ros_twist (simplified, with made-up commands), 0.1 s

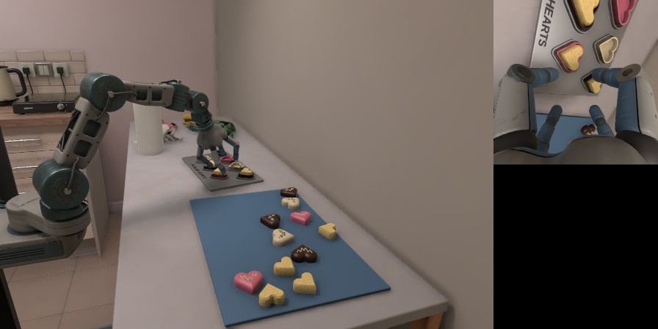R 661 108 100, 40 22 -89, 89 -32 32, 80, tips 0 -50 158, 49 0 157, 0 49 157, -49 0 157. Base. Camera 394 -1010 517, 29 89 -35, 95 -30 1

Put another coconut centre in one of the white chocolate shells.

twist: {linear: {x: -0.005, y: -0.274, z: 0.002}, angular: {x: 0.03, y: -0.02, z: -0.65}}
gripper: {position: 0.080}
thumb: {thumb_x: 0.000, thumb_y: 0.000, thumb_z: 0.000}
index: {index_x: 0.000, index_y: 0.000, index_z: 0.000}
middle: {middle_x: 0.000, middle_y: 0.000, middle_z: 0.000}
ring: {ring_x: 0.000, ring_y: 0.000, ring_z: 0.000}
cmd_vel: {linear: {x: 0.000, y: 0.000}, angular: {z: 0.00}}
